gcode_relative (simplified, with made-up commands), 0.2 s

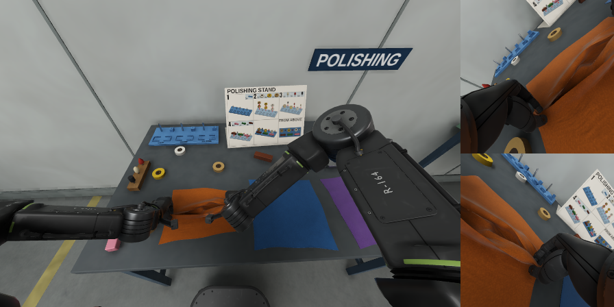R 401 1 13, 1 0 -100, 100 7 1, 5, tips 13 32 103, 17 46 104, 3 53 105, -10 46 102, -23 48 91. L 376 220 13, 0 0 -100, -100 -7 0, 1, tips 13 -27 104, 14 -44 104, 6 -38 53, -8 -36 47, -18 -35 43. Base. Head 0 45. Camera 134 1 570, 71 0 -71, 0 -100 0

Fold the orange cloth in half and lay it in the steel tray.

T1 G91 G1 X0.0 Y-0.1 Z0.7 A0.0 B0.0 C0.0 S0.0
T1 M100 (ring) 0.0 -1.7 0.0
T1 M100 (little) -0.1 -1.3 0.0
T2 G91 G1 X0.0 Y0.6 Z0.7 A0.0 B0.0 C0.0 S0.0
T2 M100 (index) 0.1 0.9 0.0
